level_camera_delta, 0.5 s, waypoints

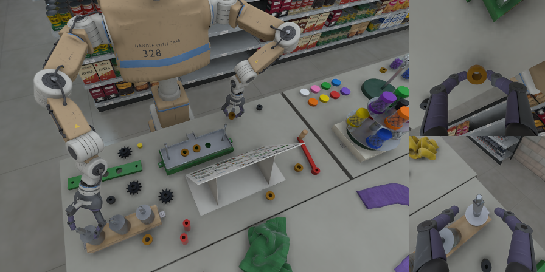R -368 781 125, -20 72 -66, -96 0 29, 68, tips 0 -43 146, 0 42 147. L 177 900 718, 0 100 -1, -99 0 17, 32, tips 0 24 146, 0 -24 146. Base. Camera 944, 3 84 54, 100 -3 0

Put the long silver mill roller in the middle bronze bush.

R499501500500500500501t500500500i500500500 L380447427493501500485t500488497i500516495 B500500500
